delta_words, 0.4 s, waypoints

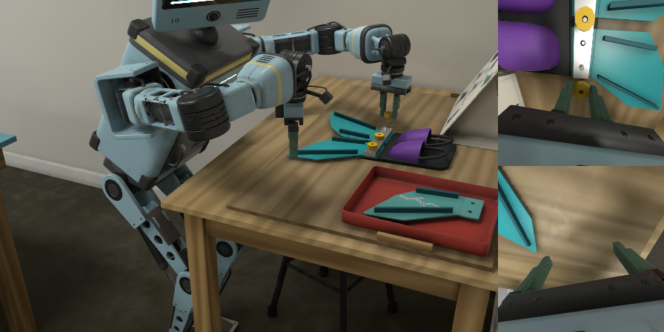R 97 582 1304, -1 100 0, -4 0 -100, 110. L 417 618 1596, 1 100 0, -80 1 60, 28. Base. Camera 703, -1 44 90, 100 3 0

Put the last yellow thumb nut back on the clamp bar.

R right 0 close 1 L left 11 down 11 near 24 ccw 39 close 28 B500500500
